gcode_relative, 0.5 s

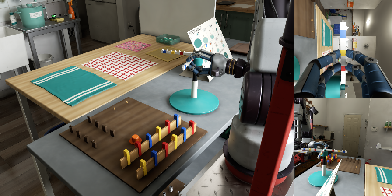R 629 -285 1102, 97 26 -1, 1 3 100, 6, tips 19 -10 146, 18 11 145, -18 11 145, -18 -11 145. Base. Camera 79 568 1499, 60 -63 -49, -74 -67 -4

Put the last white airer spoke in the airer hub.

G91 G1 X-0.2 Y0.1 Z-0.6 A-0.3 B0.0 C0.0 S3.6
M100 (thumb) 0.0 -20.5 10.5
M100 (index) 0.0 29.4 17.0
M100 (middle) 0.0 27.8 15.6
M100 (ring) 0.0 -27.7 15.1
